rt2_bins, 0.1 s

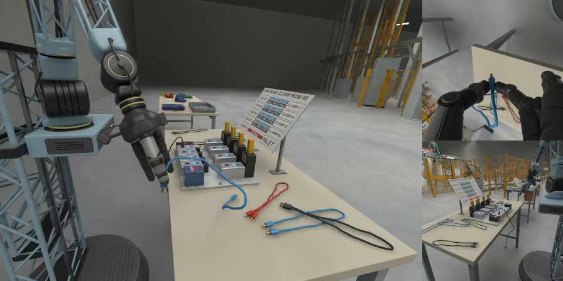R 390 -398 1056, 34 -35 -87, -3 92 -38, 6, tips 0 -16 174, 30 104 173, 0 13 177, -30 103 173. Base. Camera 377 -852 1309, 27 91 -32, 96 -27 5

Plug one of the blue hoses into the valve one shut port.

0 137 128 147 118 131 126 255 128 128 128 128 128 128 128 128 128 128 128 128 128 128 128
